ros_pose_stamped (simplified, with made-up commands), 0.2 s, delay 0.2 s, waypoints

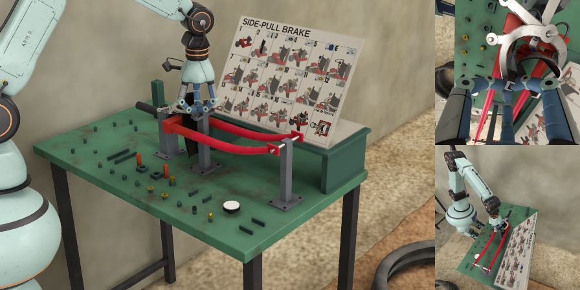R 395 -289 183, -3 2 -100, 91 -42 -3, 4, tips 0 -12 132, 10 7 132, -5 3 132. Base. Camera -912 -1121 826, 78 46 -43, 50 -87 -3
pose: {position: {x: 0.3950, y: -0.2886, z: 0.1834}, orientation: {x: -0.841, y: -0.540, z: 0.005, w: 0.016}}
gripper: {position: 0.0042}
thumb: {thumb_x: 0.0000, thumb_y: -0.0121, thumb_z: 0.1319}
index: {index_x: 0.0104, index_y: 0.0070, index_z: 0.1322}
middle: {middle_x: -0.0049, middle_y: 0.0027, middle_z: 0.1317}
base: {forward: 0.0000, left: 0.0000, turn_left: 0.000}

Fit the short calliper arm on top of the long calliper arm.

pose: {position: {x: 0.3949, y: -0.2888, z: 0.1830}, orientation: {x: -0.841, y: -0.540, z: 0.005, w: 0.016}}
gripper: {position: 0.0113}
thumb: {thumb_x: 0.0000, thumb_y: -0.0161, thumb_z: 0.1319}
index: {index_x: 0.0144, index_y: 0.0090, index_z: 0.1322}
middle: {middle_x: -0.0089, middle_y: 0.0047, middle_z: 0.1318}
base: {forward: -0.0003, left: 0.0000, turn_left: 0.000}
